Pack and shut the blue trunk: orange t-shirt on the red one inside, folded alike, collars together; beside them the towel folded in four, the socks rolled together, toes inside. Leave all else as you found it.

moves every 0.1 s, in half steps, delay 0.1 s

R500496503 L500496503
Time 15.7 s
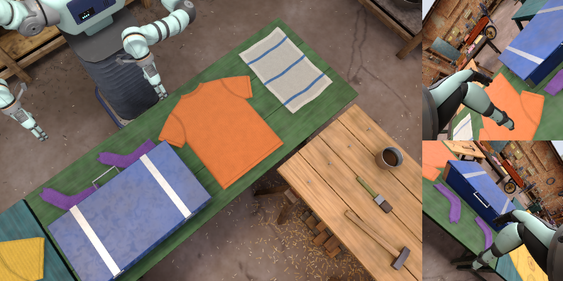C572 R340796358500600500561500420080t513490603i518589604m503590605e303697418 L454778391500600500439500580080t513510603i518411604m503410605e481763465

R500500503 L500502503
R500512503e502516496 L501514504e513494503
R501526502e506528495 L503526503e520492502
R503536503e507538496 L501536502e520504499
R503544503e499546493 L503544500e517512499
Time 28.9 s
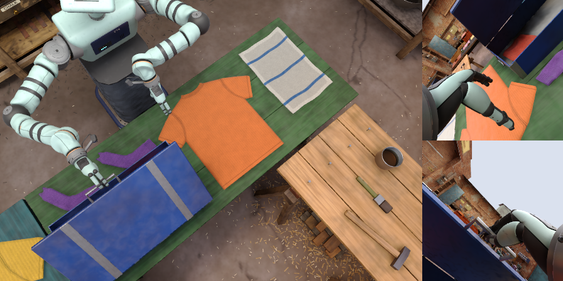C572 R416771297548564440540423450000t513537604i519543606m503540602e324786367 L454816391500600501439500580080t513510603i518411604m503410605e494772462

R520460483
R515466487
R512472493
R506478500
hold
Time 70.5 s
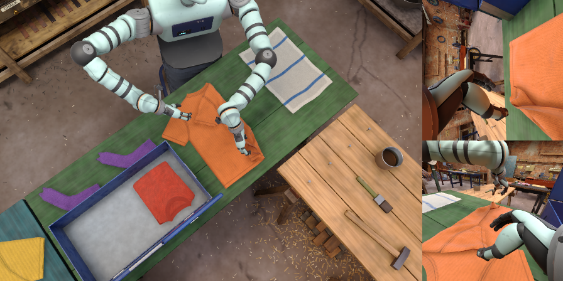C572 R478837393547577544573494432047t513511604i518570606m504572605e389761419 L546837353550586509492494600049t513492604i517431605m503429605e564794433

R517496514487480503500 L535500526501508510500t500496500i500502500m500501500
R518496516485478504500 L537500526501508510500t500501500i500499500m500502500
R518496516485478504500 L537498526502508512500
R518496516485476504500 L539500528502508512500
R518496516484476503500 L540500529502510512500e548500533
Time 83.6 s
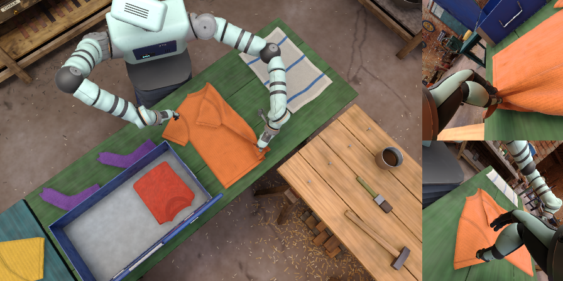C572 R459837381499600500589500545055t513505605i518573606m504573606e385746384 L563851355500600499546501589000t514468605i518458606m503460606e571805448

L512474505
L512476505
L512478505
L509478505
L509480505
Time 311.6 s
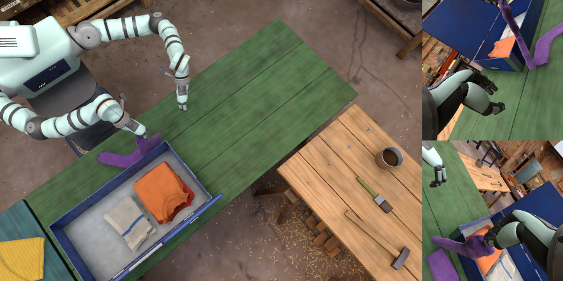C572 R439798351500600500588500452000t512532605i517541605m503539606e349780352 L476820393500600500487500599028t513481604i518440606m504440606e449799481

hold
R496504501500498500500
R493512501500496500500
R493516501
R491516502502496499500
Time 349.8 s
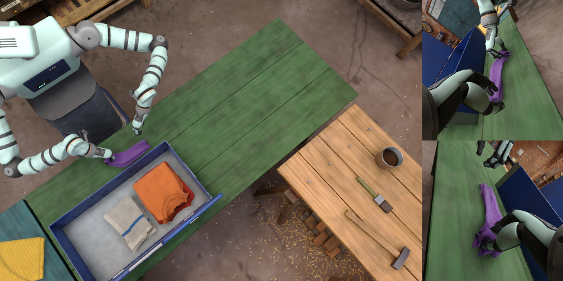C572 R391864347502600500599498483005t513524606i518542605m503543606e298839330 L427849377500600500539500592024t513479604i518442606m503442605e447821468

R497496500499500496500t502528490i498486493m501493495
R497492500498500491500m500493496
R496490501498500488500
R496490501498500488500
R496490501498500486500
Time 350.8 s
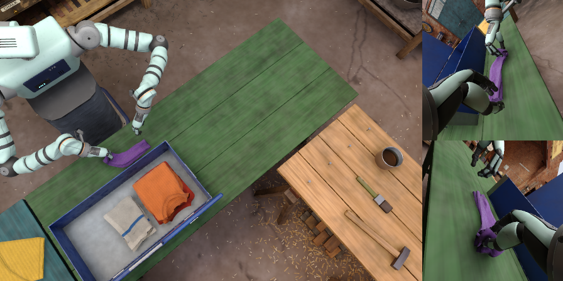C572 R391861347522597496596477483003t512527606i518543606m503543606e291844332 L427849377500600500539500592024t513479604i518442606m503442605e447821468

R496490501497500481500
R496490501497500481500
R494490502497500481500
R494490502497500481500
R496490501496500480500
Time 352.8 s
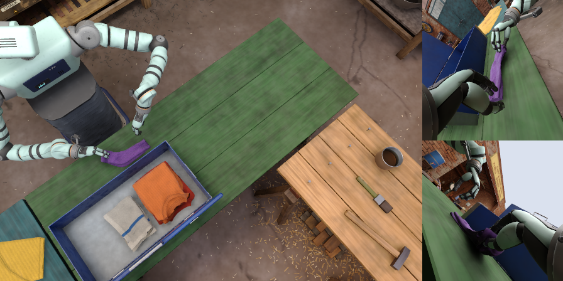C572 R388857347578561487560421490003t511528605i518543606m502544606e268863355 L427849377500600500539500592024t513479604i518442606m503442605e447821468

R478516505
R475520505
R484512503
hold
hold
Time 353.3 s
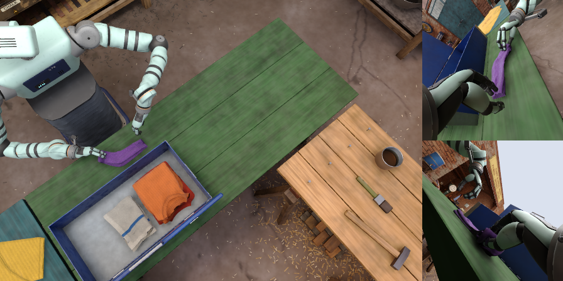C572 R384861348579560486559420490003t511528605i518543606m502544606e263864360 L427849377500600500539500592024t513479604i518442606m503442605e447821468

hold
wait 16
R496496501502500509500t503522492i499487494m501494496
R496496501503500519500t502513496i499495498m501500498
R496496501502500522500t502502499i501506500m501506499
R497496500504500520500t502498499i502510500m501508499
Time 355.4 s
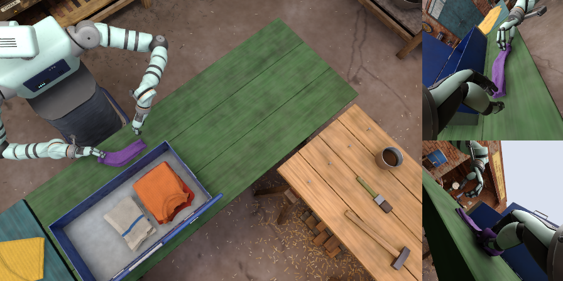C572 R384862348574566487565425489004t511528605i515544606m502545606e263862356 L427849377500600500539500592024t513479604i518442606m503442605e447821468

R498496501504500520500t502497499i502509499m501507499
R497496503505500522500i501507499
R496496501504500523500i500502500m500501501
R497496503503500519500i500499500
R498496501502500512500t500505499m500499500
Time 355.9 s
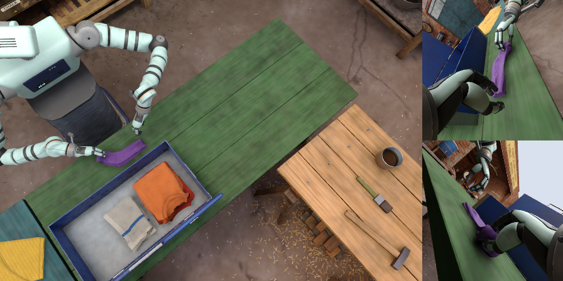C572 R383862348559580490579440487015t513526604i518555605m504553605e267856346 L427849377500600500539500592024t513479604i518442606m503442605e447821468

Rt501511497i499493498m500497498
Rt501516495i499491497m500496498
Rt501511497i499493498
Rt501506499i500496499m500499500
R498496501501500502500t501504499i500497499
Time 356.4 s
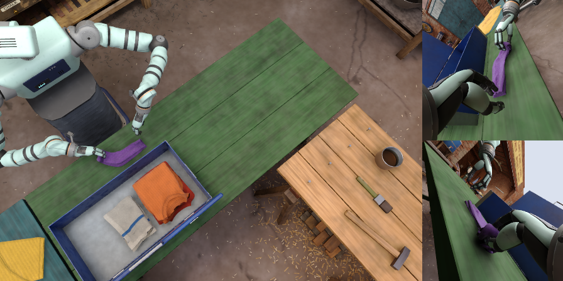C572 R382862348555583490582444486005t513533603i517550604m503551604e268855344 L427849377500600500539500592024t513479604i518442606m503442605e447821468

R496496501502500512500t500498500i500501500m500503500
R496498501502500522500t500487502i500510501m500511501
R494498502503500526500t500479502i500516501m500515501
R494498502505500527500t500480501i500515500m500513500
R493498501505500525500t500487500
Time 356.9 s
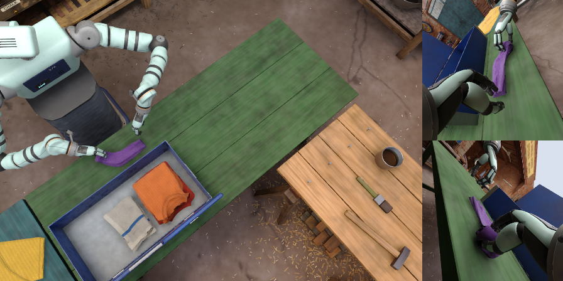C572 R381862348541591492590458485030t513520605i517562606m503563606e272852339 L427849377500600500539500592024t513479604i518442606m503442605e447821468

R493498501505500522500m500503500
R493500504504500520500
R493500504503500519500t500499500
R494500502503500519500
R496498501503500519500
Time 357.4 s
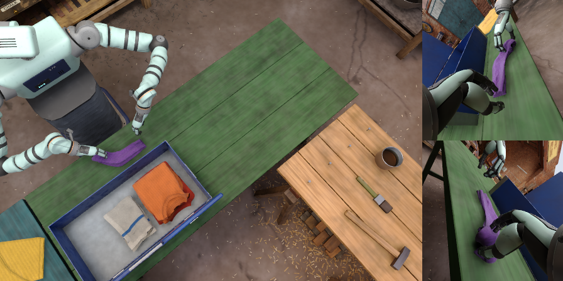C572 R379863349522598496596478483044t513511604i517568605m503568605e278846333 L427849377500600500539500592024t513479604i518442606m503442605e447821468

R496496501503500516500
R496496501503500513500
R498494501502500512500
R500494500502500509500
R498496501501500504500
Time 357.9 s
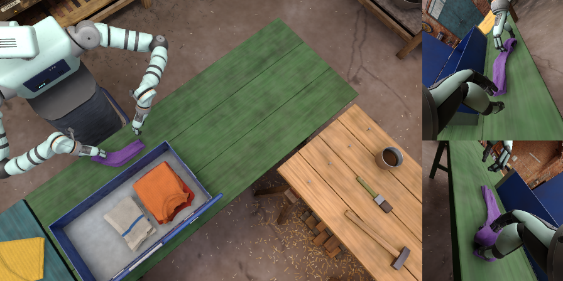C572 R378863349508600498598492483044t513511605i517568605m503568605e284842330 L427849377500600500539500592024t513479604i518442606m503442605e447821468

hold
R498496501
hold
R498496501501500502500t500498500i500502500m500503500
R498496501501500507500t500497500
R498494501502500514500i500502500
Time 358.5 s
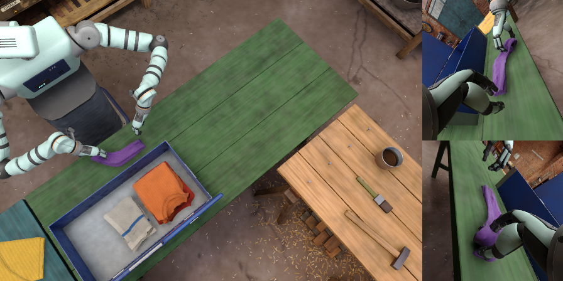C572 R378863349506600499598494483046t513510605i517569605m503569605e285841329 L427849377500600500539500592024t513479604i518442606m503442605e447821468

R500492500504500523500
R501490502504500530500
R503488500505500535500
R504488499505500535500
R507488499505500535500
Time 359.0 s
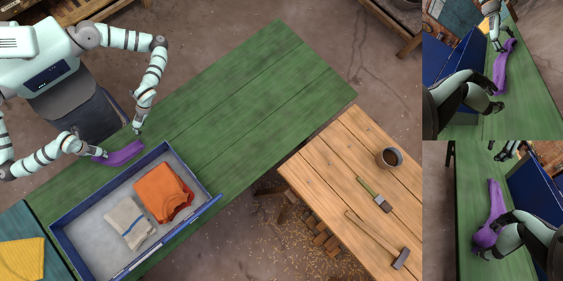C572 R378861349480598503596520483049t513508605i517570605m503570605e296832325 L427849377500600500539500592024t513479604i518442606m503442605e447821468

R507488499507500536500
R507488499507500533500
R506490500504500530500
R506492500503500526500
R504492499504500520500
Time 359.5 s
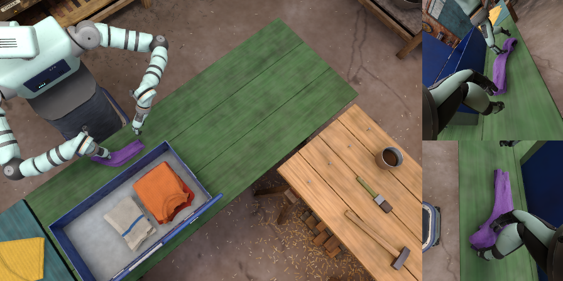C572 R379859349450586508585551485050t513508605i517570605m503570605e311819323 L427849377500600500539500592024t513479604i518442606m503442605e447821468

R500494500502500512500
R498496501501500504500
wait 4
R497498500
hold
R497498500
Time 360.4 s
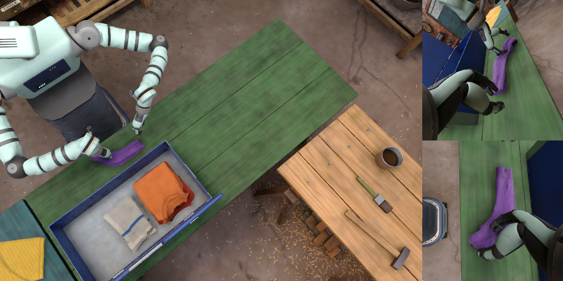C572 R380858349443582510581558486050t513508605i517570605m503570605e316816324 L427849378500600500539500592024t513479604i518442606m503442605e447821468

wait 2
R496494501500500497500t500498500i500503500m500502500
R496490501498500494500t500492500i500508500m500508500
R496488501498500494500
R496488501499500493500
R497490500499500490500
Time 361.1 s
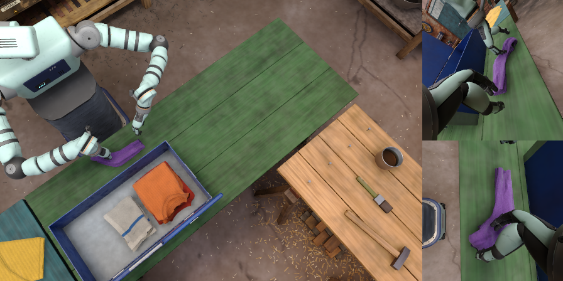C572 R380857349446584509582555486061t513503605i517576605m503576606e314816324 L427849377500600500539500592024t513479604i518442606m503442605e447821468

R497490500498500491500
R496490501498500491500
R496492501499500490500
R498494501499500490500
R500496500498500491500
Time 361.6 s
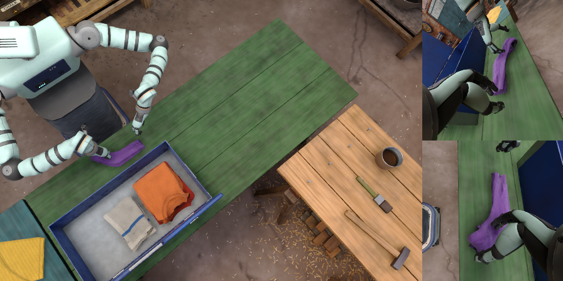C572 R379856349454588508587547485065t513500605i517578605m503578605e311817323 L427849377500600500539500592024t513479604i518442606m503442605e447821468

R501498502498500491500
R504498499498500491500
R506498498498500491500
R506502500499500493500
R504508502
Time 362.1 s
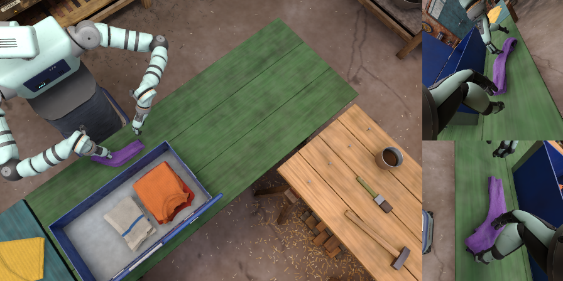C572 R381856348461592506591539484065t513500605i517578605m503578605e309819323 L427849377500600500539500592024t513479604i518442606m503442605e447821468

R503512500e505520509
R504516499
R503516500501500502500
R500508500
R498500501
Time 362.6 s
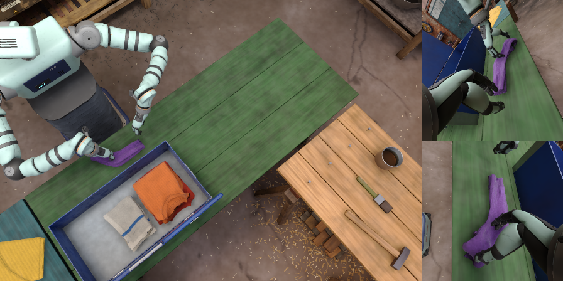C572 R383860348462592507591539484065t513500605i517578605m503578605e309824324 L427849377500600500539500592024t513479604i518442606m503442605e447821468

hold
hold
hold
R496500501499500496500t500503500i500495500m500497500
R493502501498500491500t500509500i500490500m500491500
R493502501497500490500t500512500i500487500m500488500
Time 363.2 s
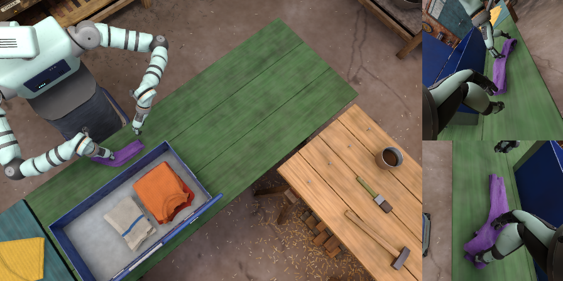C572 R383861348464593506592537484062t513501605i517576605m503577605e309824324 L427849377500600500539500592024t513479604i518442606m503442605e447821468

R496502501498500491500t500512500i500487500m500488500
R498500501499500493500t500511500i500488500m500488500
R500500500499500493500t500510500i500488500m500488500
R500500500500500497500t500510500i500490500m500488500
Rt500510500i500496500m500494500
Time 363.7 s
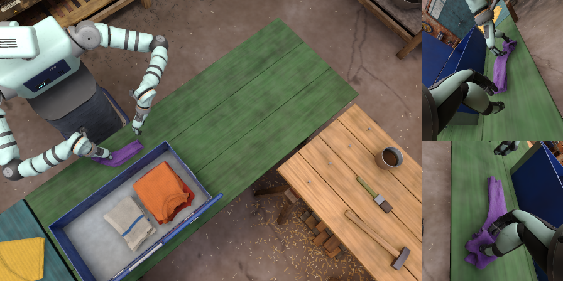C572 R383862348471595505594530484027t513518605i517557605m503558606e305828325 L427849377500600500539500592024t513479604i518442606m503442605e447821468

R498498501500500503500t500500499m500499500
R498498501501500504500t500505499i500495499m500497499
R498498501501500504500t501509497i500491498m500495498
R500500500500500506500t501513497i500490497m500494498
R500498500502500509500i500493498m500495499
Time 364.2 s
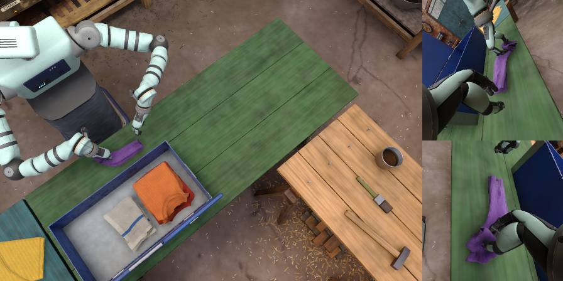C572 R383862348467594505593533484009t513527603i517548604m503551604e307827325 L427849377500600500539500592024t513479604i518442606m503442605e447821468

R500498500502500512500t500507498i500495499
R500498500502500514500m500497500
R500498503504500517500
R498498501504500520500t500503499i500496499
R500498500502500522500t500501500i500498500
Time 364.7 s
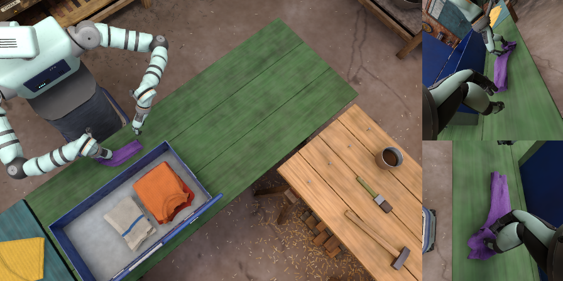C572 R383863348454589508587546485003t513531603i518546604m503547604e312823325 L427849377500600500539500592024t513479604i518442606m503442605e447821468

R500498500503500519500t500500501m500499500
R500496500503500513500t500500501i500499500
R498496501501500507500t500500501
hold
hold
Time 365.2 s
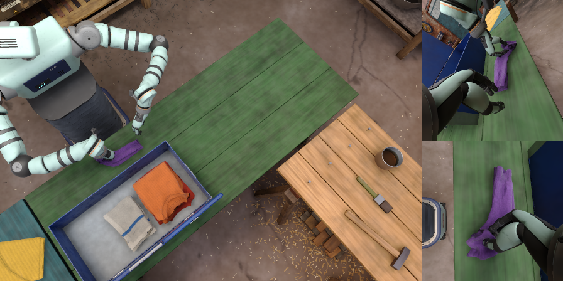C572 R383863348443582510580558486005t513528604i518546605m503547604e318819326 L427849377500600500539500592024t513479604i518442606m503442605e447821468

Rm500499501
R497496500500500497500
R497494500499500493500
R496490501498500488500
R496488501498500486500i500499501
R496488501498500486500
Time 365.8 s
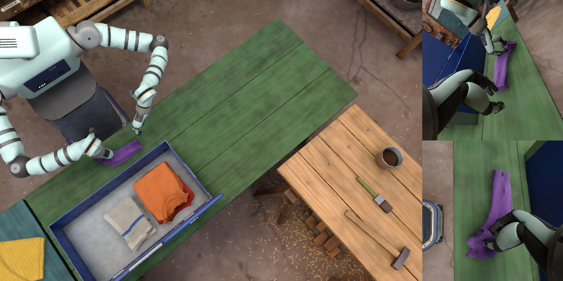C572 R383862348448585509584553486005t513528605i518546605m503546606e316819326 L427849377500600500539500592024t513479604i518442606m503442605e447821468

R496490501497500484500
R497490500496500483500m500499500
R497488500496500483500i500498500e480520501
R497488503497500481500m500498500
R497488503497500481500i500498499
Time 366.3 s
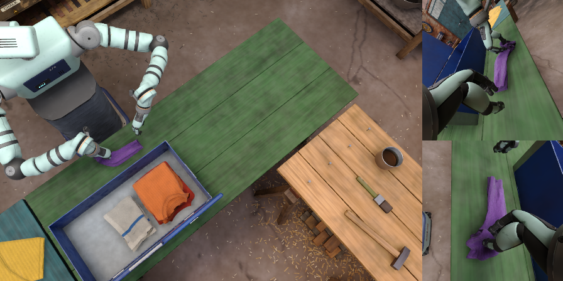C572 R383859348463593506591538484004t513528605i518545606m503546606e310823324 L427849377500600500539500592024t513479604i518442606m503442605e447821468

R497488500496500480500t500502500
R497490500498500478500
R498490501498500478500
R498490501496500477500
R498490501496500477500
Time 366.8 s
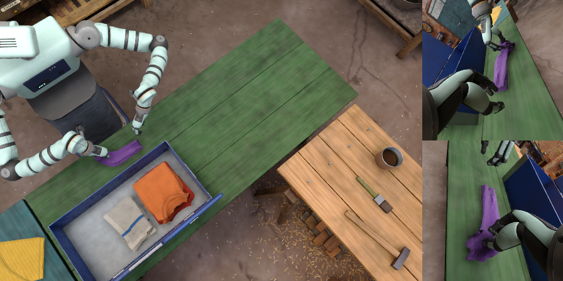C572 R384857348482598503597518483003t513528605i518545605m503545606e303828324 L427849377500600500539500592024t513479604i518442606m503442605e447821468

R500490500496500477500i499498500
R500492500495500475500
R500492500495500475500m500499499
R498492501495500475500t500502499m500498499
R498494501495500475500
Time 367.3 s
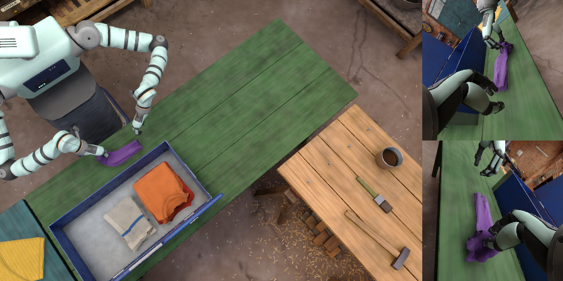C572 R385856348505600499598495483003t513529605i517544606m503544605e295835326 L427849377500600500539500592024t513479604i518442606m503442605e447821468

R498496501495500475500
R498496501497500474500
R498498501497500474500
R498498501495500475500
R497498500495500475500
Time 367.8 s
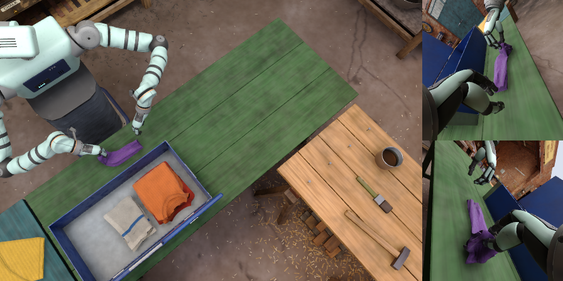C572 R386855348528596495594471484003t513528604i517544606m503544605e286843331 L427849377500600500539500592024t513479604i518442606m503442605e447821468

R497498500495500475500
R497500503495500475500
R497500503497500474500
R498498501498500476500
R498498501496500477500
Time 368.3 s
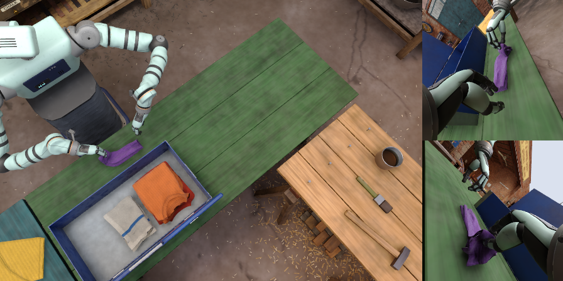C572 R387855347550586491585449485003t513529604i517544606m503544605e277851338 L427849377500600500539500592024t513479604i518442606m503442605e447821468

R496500501495500478500
R494500502495500478500
R496500501498500478500
R496502501496500480500
R494504502496500480500
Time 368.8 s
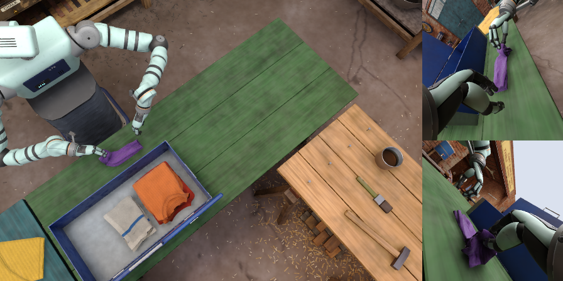C572 R386855347566574489573433488002t513529604i517544606m503544605e270857346 L427849377500600500539500592024t513479604i518442606m503442605e447821468

R494506502497500481500
R491506502499500483500
R491506502497500484500
R488508502497500487500
R480516504
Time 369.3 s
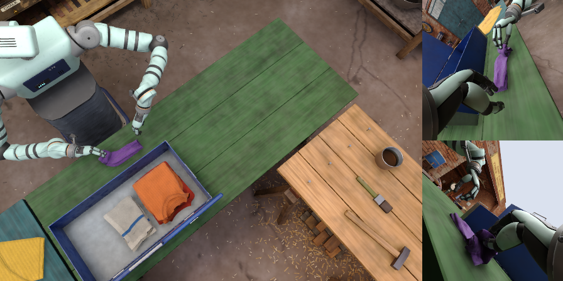C572 R385857348578562487561421490002t513529604i517544606m503544605e265862355 L427849377500600500539500592024t513479604i518442606m503442605e447821468

R472520508
R480512504
hold
R498498501
hold
hold
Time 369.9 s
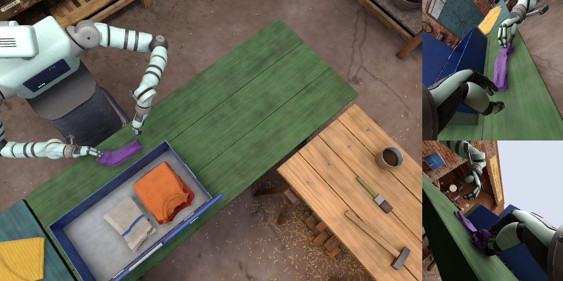C572 R381861348579560487560420490002t513529604i517544606m503544605e260863360 L427849377500600500539500592024t513479604i518442606m503442605e447821468

hold
hold
R500496500
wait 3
R498498501503500513500t500500501i500501500m500502500
R496500501506500529500t500491501i501512502m500513502
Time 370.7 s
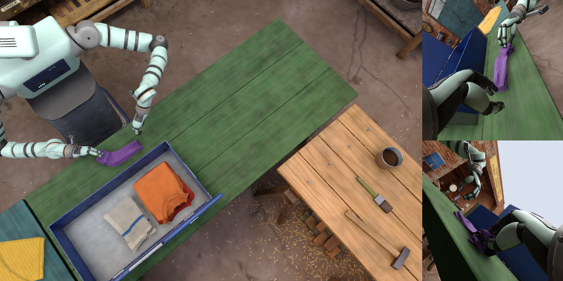C572 R381860348578560487560420490002t513529604i517544606m503544605e261863360 L427849377500600500539500592024t513479604i518442606m503442605e447821468

R496498501505500535500t500481501i501524501m500523501
R496496501505500537500t500478500i500525500m500525500
R497496503505500537500t500484499i500519498
R497496503507500536500t500489499m500510499
R496496501507500536500t500491499
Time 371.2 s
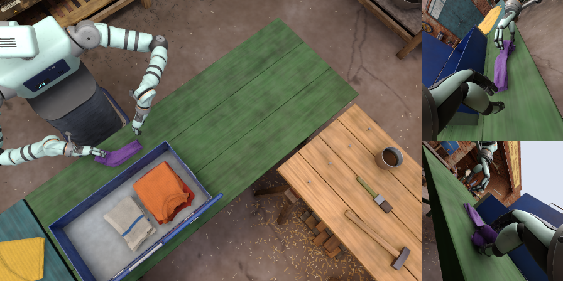C572 R380861349556582490581443486044t513512605i518569607m503569606e266855345 L427849377500600500539500592024t513479604i518442606m503442605e447821468

R496496501505500535500t500492499
R496494501505500535500
R496492501506500532500t500500499
R496490501505500527500t500502500
R498490501504500523500
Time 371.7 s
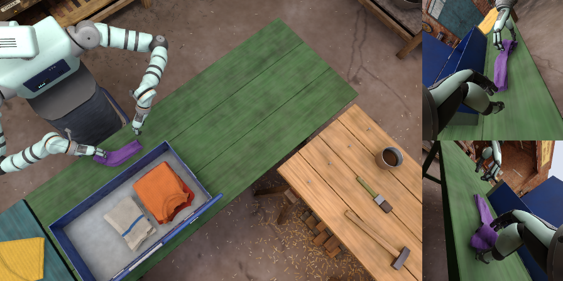C572 R378861349526596496595473483057t512503604i518573605m503573606e277846333 L427849377500600500539500592024t513479604i518442606m503442605e447821468

R498486501501500517500
R498482501502500512500
R500480500502500509500
R503478500502500509500
R507480499502500512500
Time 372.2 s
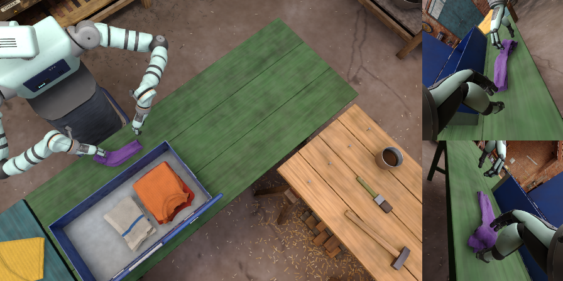C572 R378858349511599498598489483055t513505604i518573605m503573606e284840328 L427849377500600500539500592024t513479604i518442606m503442605e447821468

R510480499503500513500
R510482499503500516500
R507486499503500519500
R504490499502500512500
hold
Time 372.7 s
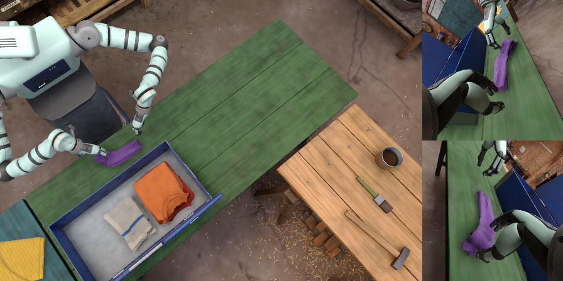C572 R380854349497600500598503483055t513505604i518573605m503573606e293832324 L427849377500600500539500592024t513479604i518442606m503442605e447821468

hold
R497496503500500500500
hold
Rt500498501i500503500m501503500
R498498501499500498500t500493501i500508500m501508500
R496500501499500496500t500493500
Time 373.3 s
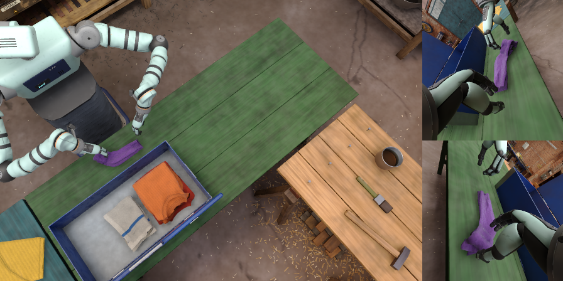C572 R380853349495600501598505483058t512504605i518574606m503574606e295831324 L427849377500600500539500592024t513479604i518442606m503442605e447821468

R494502502499500496500
R494502502500500494500
R495504504499500493500
R497504503498500491500
R497506503499500493500
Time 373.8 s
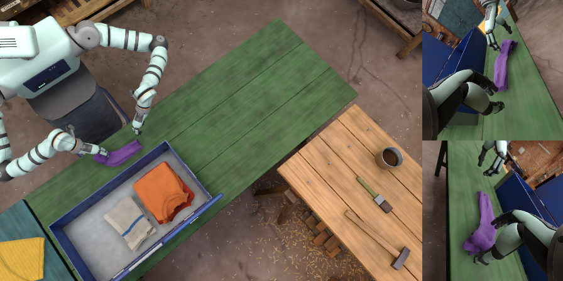C572 R380855349501600500599499483070t512498604i518581605m504581606e292833325 L427849377500600500539500592024t513479604i518442606m503442605e447821468

R496508501498500494500
R494510502498500494500
R497512503499500496500
R497514503500500497500
R498514501
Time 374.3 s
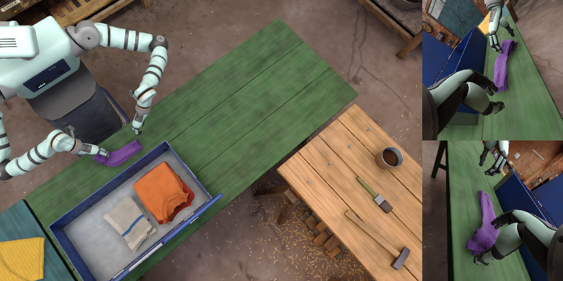C572 R379858349506600499598494483070t512498604i518581605m504581606e288837327 L427849377500600500539500592024t513479604i518442606m503442605e447821468

R498516501
R498516501
R498514501499500498500
R498512501
R498506501
